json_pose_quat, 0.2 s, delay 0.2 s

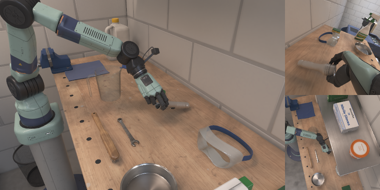R 410 480 71, 2 34 -94, 100 -2 1, 35, tips 14 21 124, 25 71 125, 7 71 125, -10 42 56, -22 42 51. Camera 1003 112 518, -78 38 -51, 45 89 -2
{"arm": {"position": [0.410, 0.480, 0.071], "rotation": [0.117, -0.704, -0.688, -0.130], "gripper": 0.035, "thumb": [0.014, 0.021, 0.124], "index": [0.025, 0.071, 0.125], "middle": [0.007, 0.071, 0.125], "ring": [-0.010, 0.042, 0.056], "little": [-0.022, 0.042, 0.051]}}

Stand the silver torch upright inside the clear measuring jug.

{"arm": {"position": [0.405, 0.490, 0.131], "rotation": [0.006, -0.665, -0.747, -0.008], "gripper": 0.020, "thumb": [0.021, 0.066, 0.104], "index": [0.021, 0.046, 0.117], "middle": [0.005, 0.048, 0.115], "ring": [-0.010, 0.044, 0.055], "little": [-0.021, 0.041, 0.051]}}
